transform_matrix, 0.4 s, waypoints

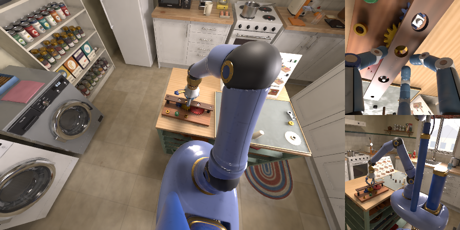R 479 134 102, 11 0 -99, 99 -11 11, 35, tips 0 -36 146, 13 15 143, -13 15 143. Base. Camera 6 163 712, 49 9 -87, 18 -98 0
matrix: 0.107 0.988 0.109 0.479 0.994 -0.107 -0.001 0.134 0.011 0.109 -0.994 0.102; gripper: 0.035; thumb: 0.000 -0.036 0.146; index: 0.013 0.015 0.143; middle: -0.013 0.015 0.143
base: 0.000 0.000 0.000

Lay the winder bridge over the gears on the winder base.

matrix: 0.107 0.988 0.109 0.479 0.994 -0.107 -0.001 0.134 0.011 0.108 -0.994 0.098; gripper: 0.020; thumb: 0.000 -0.018 0.141; index: 0.009 0.003 0.138; middle: -0.009 0.002 0.138
